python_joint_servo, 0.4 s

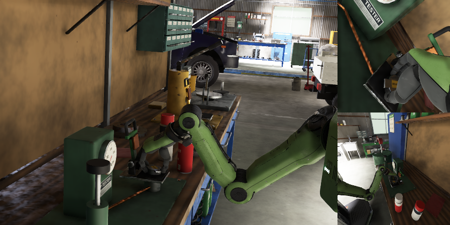R joints 39 17 110 -111 -6, 573 -306 75, -2 -30 -95, 99 -10 1, 42, tips 14 17 124, 21 72 125, 4 76 125, -13 73 121. Torso joints 514. Camera 600 992 552, -5 -98 -22, -100 4 6
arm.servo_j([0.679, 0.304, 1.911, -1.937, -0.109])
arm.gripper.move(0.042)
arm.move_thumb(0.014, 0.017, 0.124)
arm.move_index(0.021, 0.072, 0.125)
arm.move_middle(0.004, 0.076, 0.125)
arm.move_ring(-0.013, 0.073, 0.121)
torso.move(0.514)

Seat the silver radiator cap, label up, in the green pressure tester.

arm.servo_j([0.677, 0.304, 1.910, -1.936, -0.108])
arm.gripper.move(0.057)
arm.move_thumb(0.014, 0.009, 0.124)
arm.move_index(0.021, 0.085, 0.125)
arm.move_middle(0.004, 0.083, 0.125)
arm.move_ring(-0.013, 0.084, 0.121)
